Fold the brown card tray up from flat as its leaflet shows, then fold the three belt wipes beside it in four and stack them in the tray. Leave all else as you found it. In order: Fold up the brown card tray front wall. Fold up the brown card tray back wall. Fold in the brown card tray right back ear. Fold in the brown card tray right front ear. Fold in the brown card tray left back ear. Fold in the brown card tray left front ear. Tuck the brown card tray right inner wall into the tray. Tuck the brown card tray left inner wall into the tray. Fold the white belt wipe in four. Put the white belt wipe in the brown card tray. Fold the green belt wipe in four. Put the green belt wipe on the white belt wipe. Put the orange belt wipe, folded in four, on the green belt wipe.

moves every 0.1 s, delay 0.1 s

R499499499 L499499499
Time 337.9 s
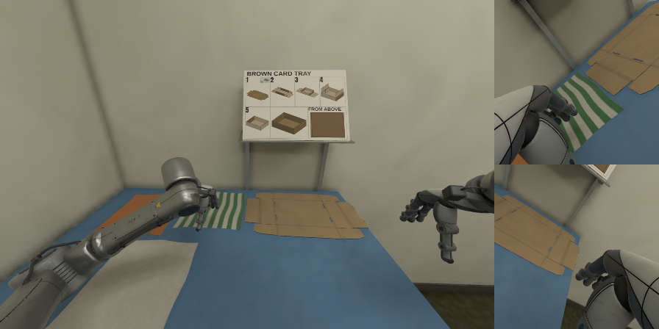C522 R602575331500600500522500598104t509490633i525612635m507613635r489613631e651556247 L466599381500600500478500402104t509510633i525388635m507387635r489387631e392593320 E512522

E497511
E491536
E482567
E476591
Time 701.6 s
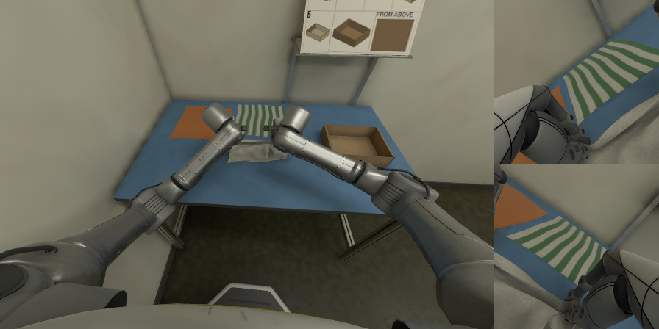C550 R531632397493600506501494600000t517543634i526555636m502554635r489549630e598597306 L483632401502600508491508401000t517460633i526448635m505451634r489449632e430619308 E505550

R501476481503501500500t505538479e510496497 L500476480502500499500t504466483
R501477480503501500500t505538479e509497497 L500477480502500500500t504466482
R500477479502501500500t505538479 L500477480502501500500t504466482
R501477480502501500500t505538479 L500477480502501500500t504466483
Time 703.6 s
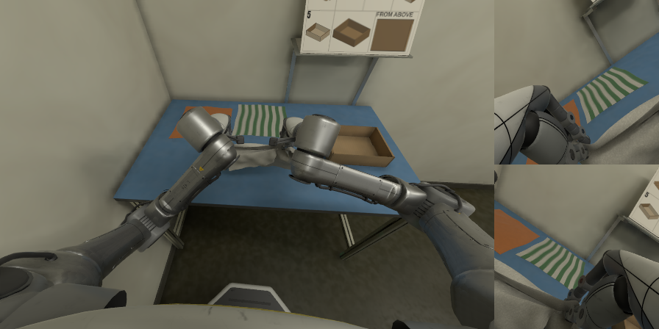C550 R531605363494597523505478597000t517543634i526555636m502554635r489549630e609597298 L483605367505597522492522403000t517460633i526448635m505451634r489449632e427625299 E505550

Rt505538479 Lt504465482
Rt505538479 Lt504465482
Rt505538479 Lt504465482
Rt505538479 Lt504465482
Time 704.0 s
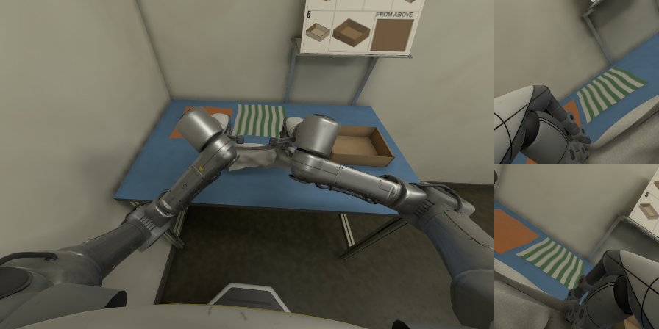C550 R531605363494597523505478597000t517543634i526555636m502554635r489549630e609597298 L483605367505597522492522403000t517460633i526448635m505451634r489449632e427625299 E505550

Rt505538479 Lt504465482
Rt505538479 Lt504465482
Rt505538479 Lt504465482
Rt505538479 Lt504465482
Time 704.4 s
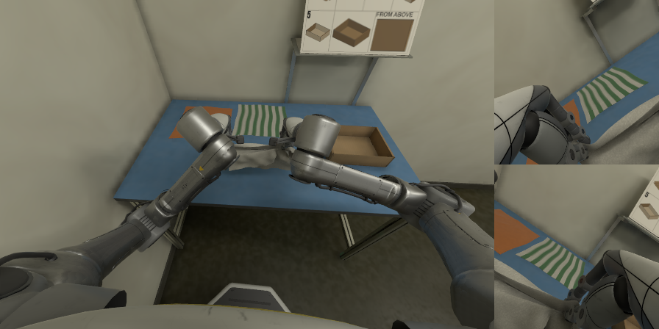C550 R531605363494597523505478597000t517543634i526555636m502554635r489549630e609597298 L483605367505597522492522403000t517460633i526448635m505451634r489449632e427625299 E505550

Rt505538479 Lt504465482
Rt505538479 Lt504465482
Rt505538479 Lt504465482
Rt505538479 Lt504465482
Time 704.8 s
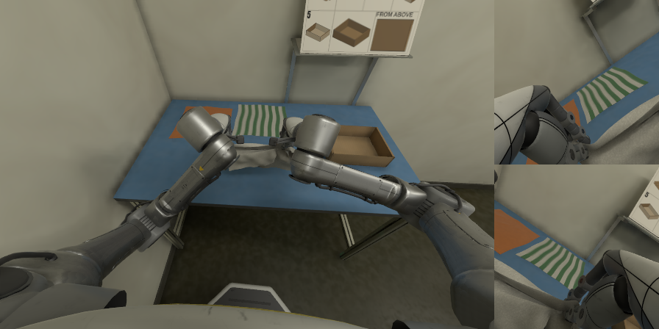C550 R531605363494597523505478597000t517543634i526555636m502554635r489549630e609597299 L483605367505597522492522403000t517460633i526448635m505451634r489449632e427625299 E505550

Rt505538479 Lt504465482
Rt505538479 Lt504465482
Rt505538479 Lt504465482
Rt505538479 Lt504465482
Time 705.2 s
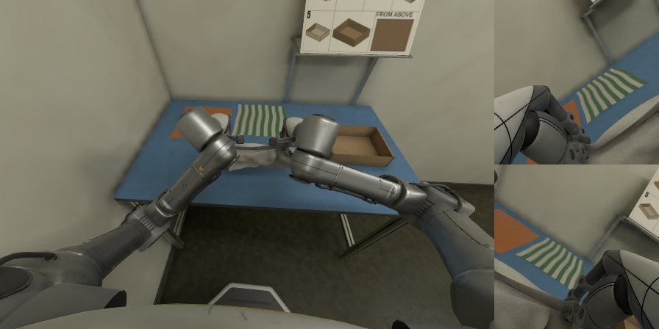C550 R531605363494597523505478597000t517543634i526555636m502554635r489549630e609597299 L483605367505597522492522403000t517460633i526448635m505451634r489449632e427625299 E505550

R500502500t505538479 L500502500t504465482
R500507502499500500500t505538479 L500507502499500500500t504465482
R500512504498500500500t505538479 L500512504498501500500t504465482
R500516507497500500500t505538479 L500515508498501500500t504465482
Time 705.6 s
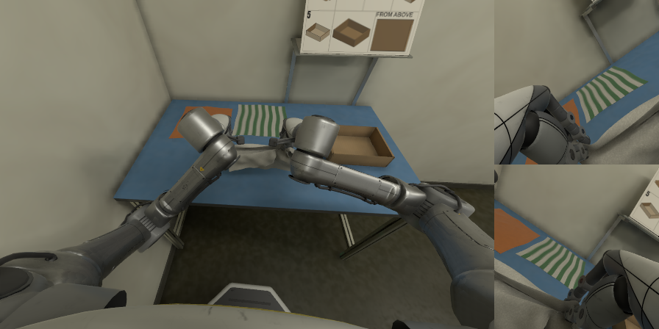C550 R531607364494597522505479598000t517543634i526555636m502554635r489549630e609598298 L483607368505598521492521403000t517460633i526448635m505451634r489449632e427626299 E505550

R500517511t505538479 L500517511498500500500t504465482
R501516514498500500500t505538479 L500516513498500500500t504465482e496499500
R502514515t505538480 L501515515498500500500t504465482e496497502
R502513516499500500500t505538480 L501513517t504465482
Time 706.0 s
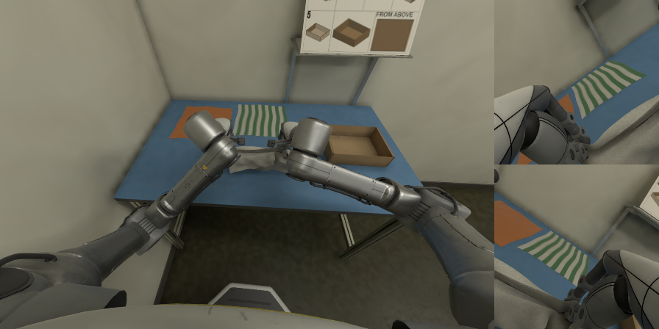C550 R532615369494598518505483598000t517543634i526555636m502554635r489549630e608600297 L483615373505598517491517402000t517460633i526448635m505451634r489449632e426626298 E505550

R502512517499500500500t505538480 L501512517499500500500t504465482
R501512517499500501500t505538479 L501513517499500500500t504465482
R501512517499500501500t505538479e497498504 L501513517499500500500t504465482
R501512517499500500500t505538480 L500512517499500500500t504465482
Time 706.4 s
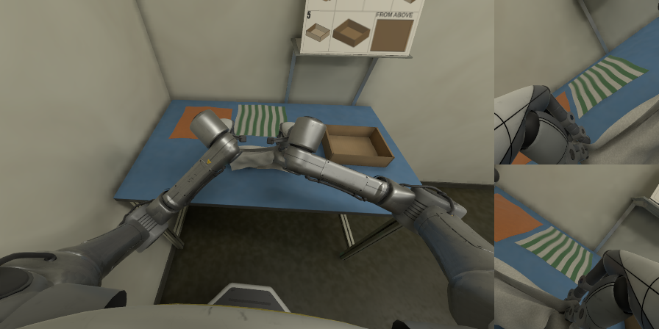C550 R532621376494599515505485599000t517543634i526555636m502554635r489549630e607600298 L484621380505599514491515401000t517460633i526448635m505451634r489449632e427625300 E505550

R502512517499500500500t505538480 L500512517499500500500t504465482
R502513517499500500500t505538480 L500513517499500500500t504465482
R502513517499500501500t505538479 L501513517499500500500t504465482
R501513516499500501500t505538479 L501513516499500500500t504465482
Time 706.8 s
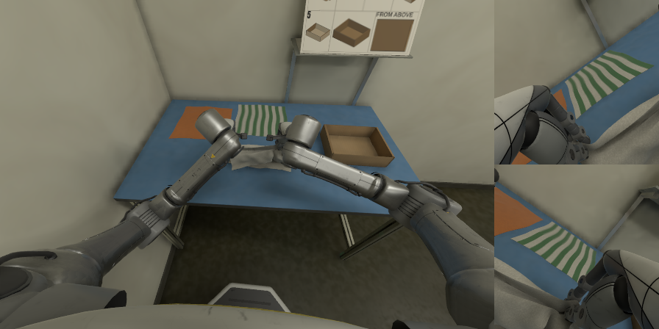C550 R533627384494599513505487599000t517544634i526555636m502554635r489549630e605600300 L485627388504599512491512401000t517460633i526448635m505451634r489449632e428624302 E505550

R501513516499500500500t505538479 L501513516t504465482
R501513516499500500500t505538480 L501514516499500500500t504465482
R502514516499500500500t505538480 L501514516499500500500t504465482
R502514515499500500500t505538480 L501514516499500500500t504465482
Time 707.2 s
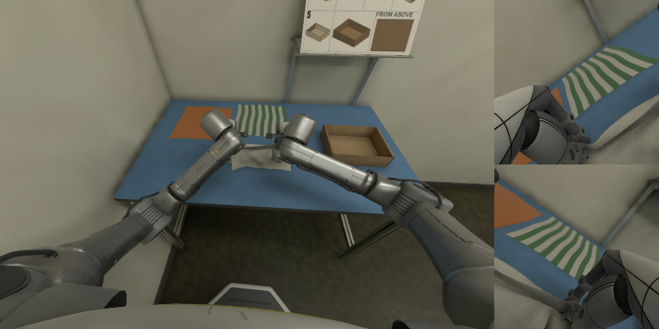C550 R534633391493599510505490599000t517544634i526555636m502554635r489549630e601600302 L485633395504600509491509401000t517460633i526448635m505451634r489449632e430622304 E505550

R501514515498500500500t505538479 L501514515499500500500t504465482
R501514515t505538479 L501514515499500500500t504465482
R502514516499500500500t505538480e491497507 L500514516499500500500t504465482
R502514516499500500500t505538480 L500513516499500500500t504465482
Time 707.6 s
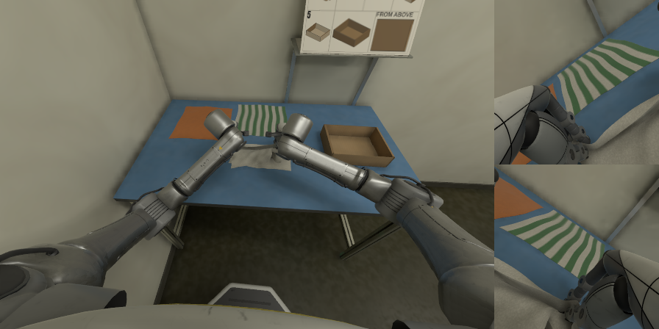C550 R534640397494600507505493600000t517544634i526555636m502554635r489549630e597600304 L486640402504600506491507401000t517460633i526448635m505451634r489449632e432620307 E505550

R502512517499500501500t505538480 L501512517499500500500t504465482
R501511518499500501500t505538479 L501511518499500500500t504465482
R501508516499500500500t505538479 L501508516499500500500t504465482
R501504512t505538480 L501505512t504465482
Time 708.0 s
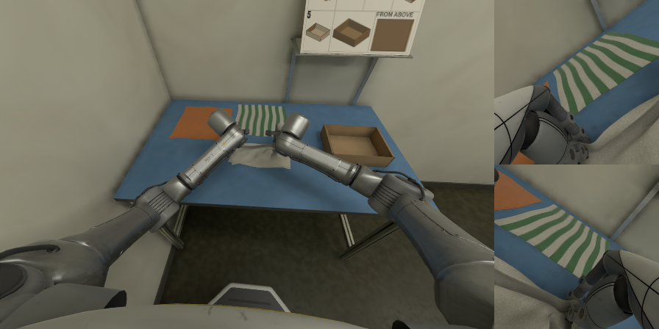C550 R535645405493600504505496600000t517543634i526555636m502554635r489549630e592598308 L487645409504600504491504400000t517460633i526448635m505451635r489449632e435617311 E505550

R501502508500500500500t505538480 L500503508500500500500t504465482
Rt505538479 L499501503t504465482
Rt505538480 Lt504465482
Rt505538480 Lt504465482
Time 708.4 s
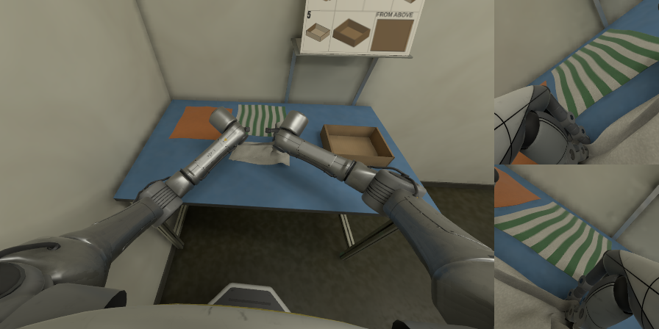C550 R535646408493600504505497600000t517544634i527555636m502553635r489549630e591598309 L487646412504600503491503400000t517460633i526448635m505451634r489449632e436615312 E505550

Rt505538480 Lt504465482
Rt504532483i493480490m503490494r500506502 Lt503470486i494517492m500505496r500497500
Rt500509495i498500499m504506500r500519504 L500500500t500491496i499496500m502487501r500484502
R501500501t496480500i500523501m503526502r499537504 L500500502t496517501i500473502m502471502r500465502
R501499503t495469501i498531500m502528501r500535500 L500499503t495527501i501468501m501469501r500468499
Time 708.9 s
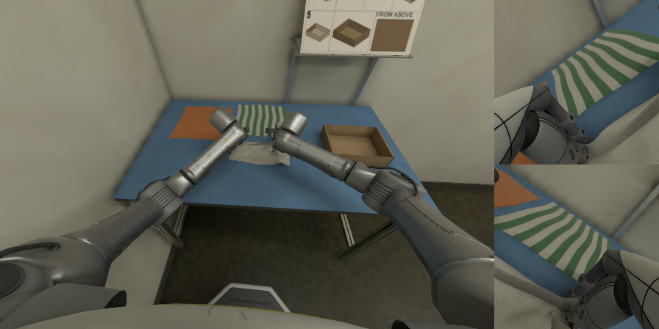C550 R535647408493600504505497600003t517543633i526561636m505563636r488569634e591598309 L487647413504600503491503400005t517460632i526440637m506437636r488431634e437615312 E505550

R500498503t495467501i499528499m502525499r500520498 L500498503t495530501i499469498m500477499r500480498
R499498503t497484499m501514498r500507497 L500498502t498515500i497477495m500479498r500493498
R500499503t499496499m501506499 L500498502i498491498m500490500
R500498503r500501499 L500498503i500500501m500498500
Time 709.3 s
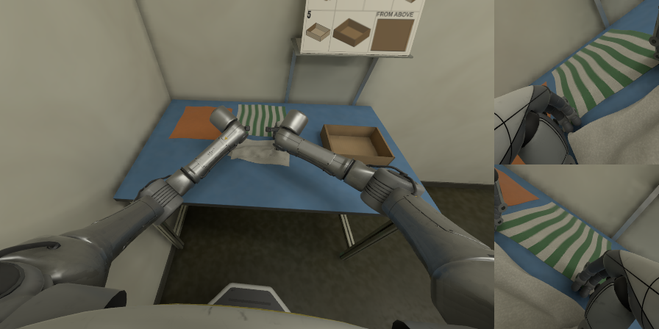C550 R535647410493600504505496600060t512513634i525589636m506589635r488589631e590597310 L487646414504600503491504400065t512488634i524407634m506408635r488411631e437614313 E505550

R500498503 L500498504t500499500i501504502
R500497503 L501498504i501504501m500503500
R500495503 L501496503
R500494502 L500493502
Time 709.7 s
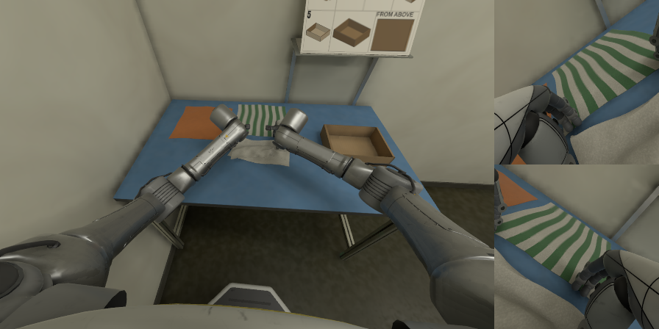C550 R536646412493600504505496600060t512513634i525589635m507589635r488589631e589596311 L487646416504600503491503400060t512487634i525411636m506411635r488411631e438613315 E505550

R500492500 L500492500
R500490498 L500490498
R501488496 L498489496
R505488493 L495488494e493497502
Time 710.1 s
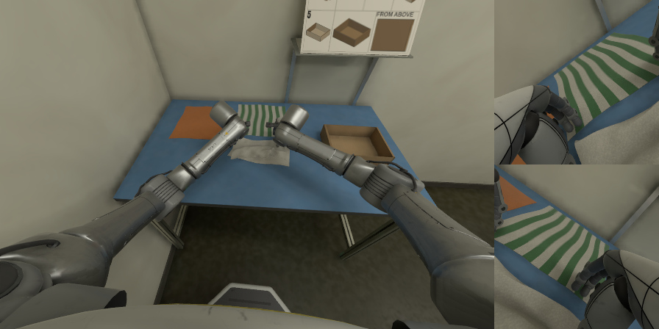C550 R536642412493600504505496600060t512513634i525589635m507589635r488589631e590595311 L487642416504600503491504400059t512487634i525411636m506411635r488411631e438612315 E505550

R507488491 L494488492
R506488489 L494488489
R505489487e512496497 L494489487
R505491485 L494491487
